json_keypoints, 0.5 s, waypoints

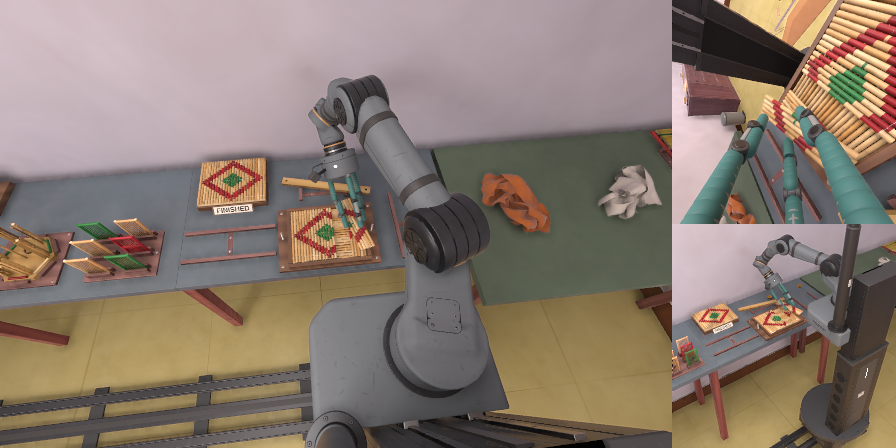R 434 56 94, -71 -21 -68, 7 93 -36, 50. Base. Head -6 61. Camera 5 162 862, 48 -5 -87, -11 -99 0
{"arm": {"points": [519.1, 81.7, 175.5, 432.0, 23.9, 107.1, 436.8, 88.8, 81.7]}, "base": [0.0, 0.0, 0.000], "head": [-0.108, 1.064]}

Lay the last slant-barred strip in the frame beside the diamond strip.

{"arm": {"points": [523.0, 112.7, 164.0, 424.3, 84.4, 93.9, 446.0, 141.2, 70.6]}}
